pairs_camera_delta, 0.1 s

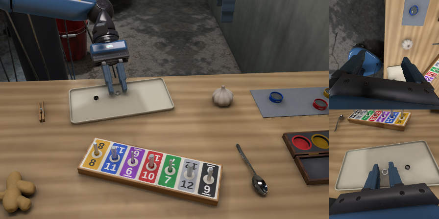R -124 -57 810, 24 96 -15, -94 20 -26, 25. L 154 -258 788, 1 77 64, -4 64 -76, 94. Camera 546, 4 -72 -69

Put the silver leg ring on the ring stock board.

R: position x=+0 y=+0 z=+0 grip=-25 | L: position x=+0 y=+0 z=+0
